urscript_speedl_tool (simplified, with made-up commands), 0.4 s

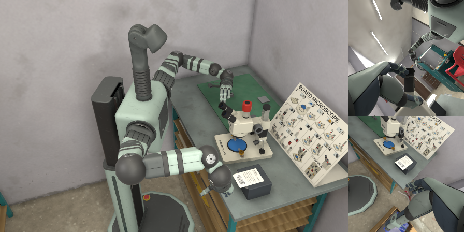R 104 955 723, -46 88 15, 82 35 44, 81, tips 13 -10 103, 18 89 104, 3 90 105, -11 90 102. L 201 975 1255, -10 58 -81, 10 81 57, 60, tips 13 -3 104, 20 -75 105, 6 -76 105, -8 -34 56. Base. Camera 1209, -2 64 77, 100 4 0

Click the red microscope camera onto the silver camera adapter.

right: speedl(in_tool([0.000, 0.000, 0.000, 0.00, 0.00, 0.00]), a=5)
right: rq_move(0)
right: set_thumb([0.000, 0.000, 0.000])
right: set_index([0.000, 0.000, 0.000])
right: set_middle([0.000, 0.000, 0.000])
right: set_ring([0.000, 0.000, 0.000])
left: speedl(in_tool([-0.004, -0.007, 0.010, 0.00, 0.00, 0.00]), a=5)
left: rq_move(65)
left: set_thumb([0.000, 0.000, 0.000])
left: set_index([0.000, 0.000, 0.000])
left: set_middle([0.000, 0.000, 0.000])
left: set_ring([0.000, 0.000, 0.000])
set_base([0.000, 0.000, 0.000])
